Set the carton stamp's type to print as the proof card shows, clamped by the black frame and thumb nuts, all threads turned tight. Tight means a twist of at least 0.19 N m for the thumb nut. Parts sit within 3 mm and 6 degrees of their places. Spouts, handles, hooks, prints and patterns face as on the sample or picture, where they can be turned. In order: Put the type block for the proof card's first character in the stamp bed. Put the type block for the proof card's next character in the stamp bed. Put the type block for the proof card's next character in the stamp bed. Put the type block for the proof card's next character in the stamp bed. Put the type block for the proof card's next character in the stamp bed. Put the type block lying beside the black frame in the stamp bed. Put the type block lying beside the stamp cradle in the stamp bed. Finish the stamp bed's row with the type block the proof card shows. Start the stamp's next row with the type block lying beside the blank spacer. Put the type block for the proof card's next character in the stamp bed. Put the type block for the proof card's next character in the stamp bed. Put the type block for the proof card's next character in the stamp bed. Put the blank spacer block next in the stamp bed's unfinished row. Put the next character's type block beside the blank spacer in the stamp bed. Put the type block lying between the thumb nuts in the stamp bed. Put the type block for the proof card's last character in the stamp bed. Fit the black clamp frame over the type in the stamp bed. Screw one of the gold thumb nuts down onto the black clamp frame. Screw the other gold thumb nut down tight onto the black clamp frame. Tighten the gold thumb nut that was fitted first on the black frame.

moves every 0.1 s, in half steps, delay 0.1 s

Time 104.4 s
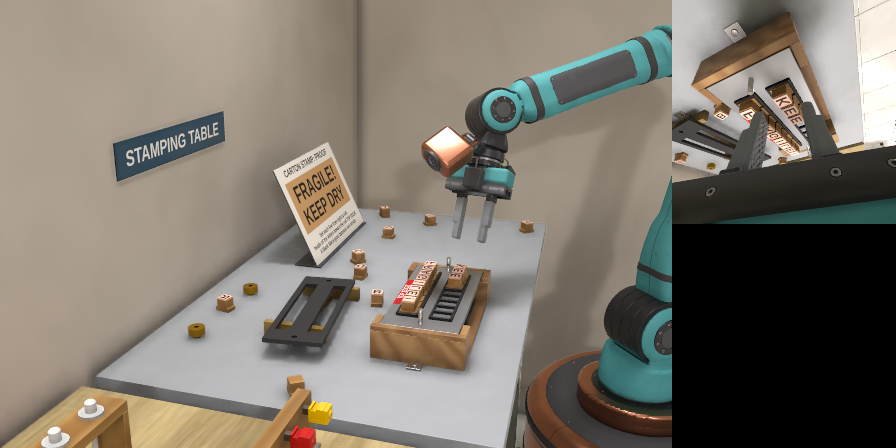C517 R559601557477591467581499441037

R584484672513604484500
R585490672512604482500
R588496672511604481500
R590500668507604479500
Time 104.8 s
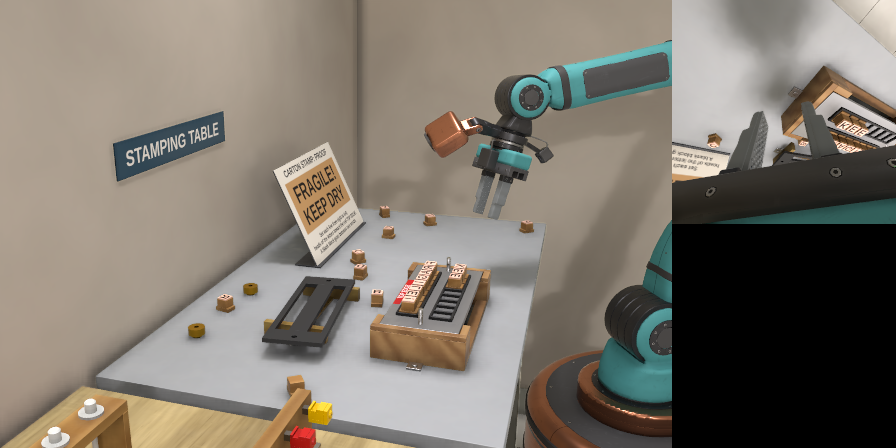C517 R572598585472595488536498407037

R590504661504600480500
R587506653502596480500
R580512642501588482500
R575514633498584483500
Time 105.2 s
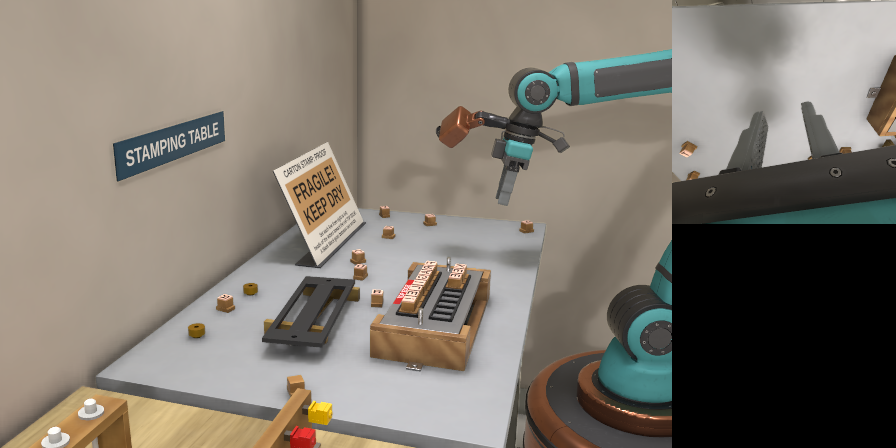C517 R586599611481598502481498402037

R571518624498580483500
R567520619495576484500
R565524614494574485500
R564530613493572487500
